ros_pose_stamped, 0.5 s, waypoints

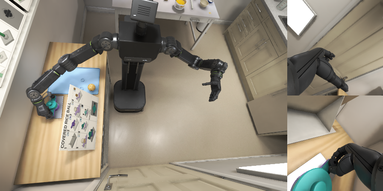R 444 -638 76, 0 0 -100, 96 29 0, 20, tips 13 23 104, 20 56 105, 5 56 105, -8 34 53, -18 34 48. L 449 367 523, 48 -88 -2, -86 -47 20, 81, tips 13 10 103, 18 -89 104, 3 -89 105, -11 -90 102, -24 -88 86. Base. Camera 730 -113 1161, -37 16 -92, 5 99 15
right_pose: {position: {x: 0.4442, y: -0.6376, z: 0.0761}, orientation: {x: -0.595, y: -0.804, z: 0.001, w: 0.001}}
right_gripper: {position: 0.0196}
right_thumb: {thumb_x: 0.0128, thumb_y: 0.0234, thumb_z: 0.1041}
right_index: {index_x: 0.0201, index_y: 0.0557, index_z: 0.1051}
right_middle: {middle_x: 0.0046, middle_y: 0.0557, middle_z: 0.1052}
right_ring: {ring_x: -0.0083, ring_y: 0.0336, ring_z: 0.0533}
right_little: {little_x: -0.0177, little_y: 0.0336, little_z: 0.0479}
left_pose: {position: {x: 0.4488, y: 0.3672, z: 0.5232}, orientation: {x: 0.648, y: -0.304, z: 0.562, w: 0.415}}
left_gripper: {position: 0.0806}
left_thumb: {thumb_x: 0.0126, thumb_y: 0.0103, thumb_z: 0.1033}
left_index: {index_x: 0.0178, index_y: -0.0890, index_z: 0.1043}
left_middle: {middle_x: 0.0033, middle_y: -0.0895, middle_z: 0.1053}
left_ring: {ring_x: -0.0106, ring_y: -0.0901, ring_z: 0.1021}
left_little: {little_x: -0.0237, little_y: -0.0879, little_z: 0.0858}
base: {forward: 0.0000, left: 0.0000, turn_left: 0.000}

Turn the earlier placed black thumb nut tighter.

right_pose: {position: {x: 0.4449, y: -0.6366, z: 0.0774}, orientation: {x: -0.805, y: -0.594, z: 0.004, w: 0.002}}
right_gripper: {position: 0.0046}
right_thumb: {thumb_x: 0.0151, thumb_y: 0.0470, thumb_z: 0.0950}
right_index: {index_x: 0.0182, index_y: 0.0440, index_z: 0.1014}
right_middle: {middle_x: 0.0044, middle_y: 0.0441, middle_z: 0.1003}
right_ring: {ring_x: -0.0083, ring_y: 0.0335, ring_z: 0.0495}
right_little: {little_x: -0.0179, little_y: 0.0341, little_z: 0.0447}
left_pose: {position: {x: 0.4491, y: 0.3687, z: 0.5227}, orientation: {x: 0.647, y: -0.304, z: 0.562, w: 0.415}}
base: {forward: -0.0002, left: 0.0000, turn_left: 0.000}
